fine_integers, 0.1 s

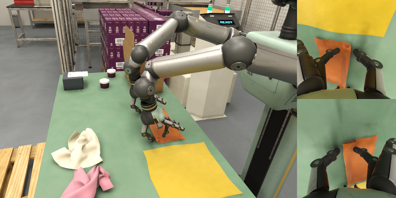R 583 -199 25, -27 1 -96, -96 2 27, 34, tips 0 -26 145, 23 99 133, 0 25 146, -23 102 130. L 583 23 26, -28 1 -96, 96 -1 -28, 33, tips 0 26 145, 23 -102 130, 0 -25 146, -23 -97 134. Base. Camera 836 689 587, -26 -84 -48, -96 27 4
58256,-19883,2500,20568,-20930,-2923,3362,0,-2606,14479,2303,9888,13252,0,2526,14648,-2303,10162,12991,58346,2327,2618,-20733,-20560,2812,3324,0,2625,14459,2303,-10231,12950,0,-2469,14631,-2303,-9719,13395,0,0,0

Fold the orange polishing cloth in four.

58445,-19822,2613,20624,-20990,-2761,3275,0,-2649,14481,2303,10238,12925,0,2480,14642,-2303,10187,12975,58533,2220,2739,-20816,-20634,2713,3250,0,2617,14447,2303,-10288,12921,0,-2453,14627,-2303,-10045,13109,8,1,-2
